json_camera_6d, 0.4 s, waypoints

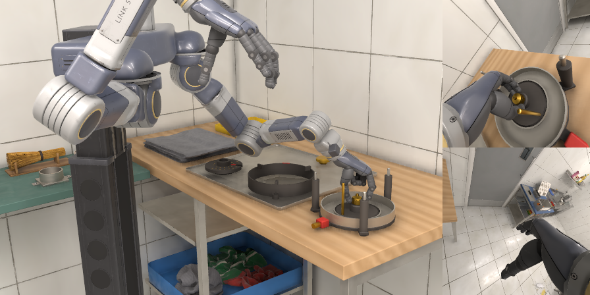R 26 -115 942, 4 96 28, 97 3 -25, 96, tips 15 -12 123, 21 106 124, 4 106 125, -13 107 122, -28 104 102. L 376 140 1562, 4 96 28, -100 5 -3, 27, tips 15 -26 124, 24 -69 125, 7 -67 126, -10 -40 66, -21 -39 60. Base. Camera 647, -4 -96 -28
{"right": {"position": [0.026, -0.115, 0.942], "rotation": [0.245, -0.285, 0.927, 0.969, 0.034, -0.245], "gripper": 0.096, "thumb": [0.015, -0.012, 0.123], "index": [0.021, 0.106, 0.124], "middle": [0.004, 0.106, 0.125], "ring": [-0.013, 0.107, 0.122], "little": [-0.028, 0.104, 0.102]}, "left": {"position": [0.376, 0.140, 1.562], "rotation": [0.040, 0.279, -0.959, -0.998, 0.053, -0.026], "gripper": 0.027, "thumb": [0.015, -0.026, 0.124], "index": [0.024, -0.069, 0.125], "middle": [0.007, -0.067, 0.126], "ring": [-0.010, -0.040, 0.066], "little": [-0.021, -0.039, 0.060]}, "base": [0.000, 0.000, 0.000]}

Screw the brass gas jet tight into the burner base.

{"right": {"position": [0.026, -0.115, 0.942], "rotation": [0.244, -0.284, 0.927, 0.969, 0.033, -0.245], "gripper": 0.096, "thumb": [0.015, -0.012, 0.123], "index": [0.021, 0.106, 0.124], "middle": [0.004, 0.106, 0.125], "ring": [-0.013, 0.107, 0.122], "little": [-0.028, 0.104, 0.102]}, "left": {"position": [0.376, 0.140, 1.561], "rotation": [-0.659, 0.241, -0.713, -0.751, -0.163, 0.639], "gripper": 0.006, "thumb": [0.017, -0.045, 0.120], "index": [0.023, -0.059, 0.124], "middle": [0.006, -0.056, 0.122], "ring": [-0.010, -0.041, 0.064], "little": [-0.021, -0.039, 0.058]}, "base": [0.000, 0.000, 0.000]}
